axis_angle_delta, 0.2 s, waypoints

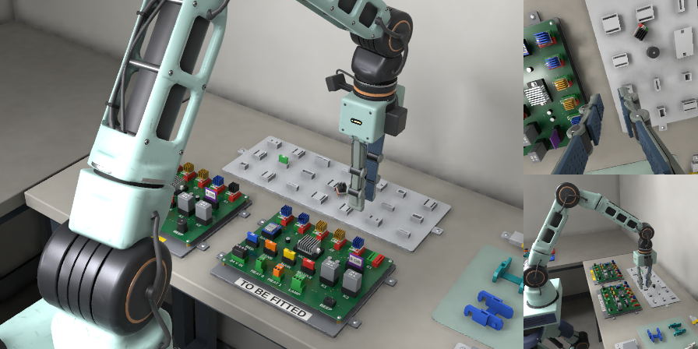R 533 -22 71, 0 -1 -100, 100 5 0, 25. Base. Camera -336 -493 749, 66 51 -55, 63 -78 3

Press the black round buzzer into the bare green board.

position: 6.4 3.8 -0.8; rotation: 0.95 0.10 0.31 0.4
base: 0.0 0.0 0.0
